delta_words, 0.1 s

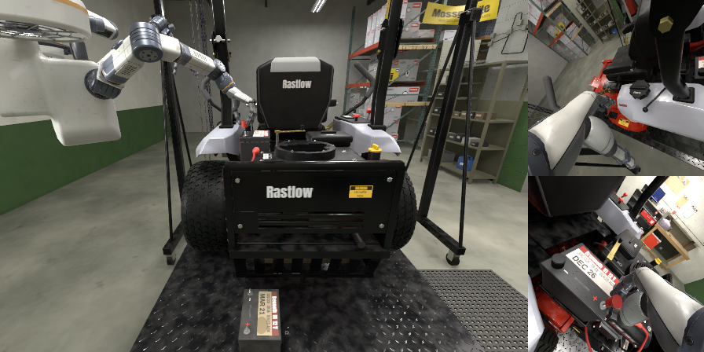R -85 116 1014, -1 100 0, 99 1 16, 19, tips 15 31 124, 22 63 126, 3 65 125, -12 58 122, -28 61 109. L -393 -96 1309, 0 100 0, -72 0 -70, 96, tips 15 12 123, 21 -106 124, 4 -106 125, -13 -107 122, -28 -104 102. Camera 1476, 0 33 94, 100 1 0

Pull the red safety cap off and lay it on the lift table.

R near 1 close 15t501513496i499492497m500495498r500500500l500499500 L right 0
